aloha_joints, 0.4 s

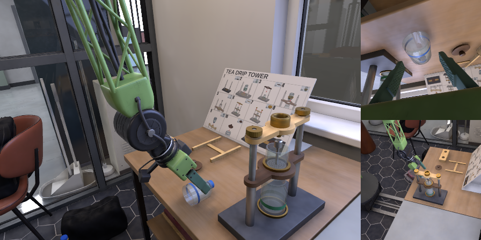R joints 3 55 115 -4 -23 1, 910 -42 65, 54 0 -84, 1 100 0, 80. Torso joints 736. Base. Camera 625 -455 445, 49 79 -37, 83 -55 -8
[0.058, 0.962, 2.001, -0.071, -0.398, 0.021, 0.77, 0.736, 0.000, 0.000, 0.000]

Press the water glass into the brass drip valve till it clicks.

[0.057, 1.026, 1.972, -0.065, -0.434, 0.015, 0.77, 0.736, 0.000, 0.000, 0.000]
